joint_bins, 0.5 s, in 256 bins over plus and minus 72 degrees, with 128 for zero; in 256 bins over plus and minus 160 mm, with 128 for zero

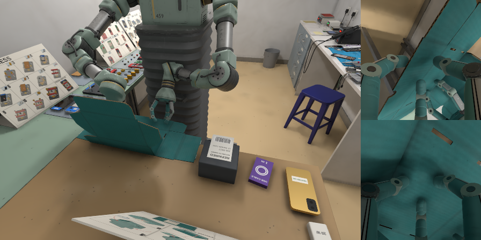R joints 60 20 -87 83 91 -96 -86, 489 -77 17, 1 0 -100, -100 0 -1, 43, tips 0 -29 147, 25 15 146, -26 16 146. L joints 47 13 -114 119 48 -132 42, 342 18 15, 66 0 -75, 38 86 33, 44, tips 0 30 147, 26 -15 147, -26 -15 147. Torso joints 486. Base. Camera 984 330 555, -75 -26 -61, -30 95 -4

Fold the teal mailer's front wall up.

128 128 128 128 128 128 128 80 128 127 128 128 128 128 128 128 128 153 140 134 143 134 165 107 61 128 128 128 127 128 127 128 128 128 127 128 128 128
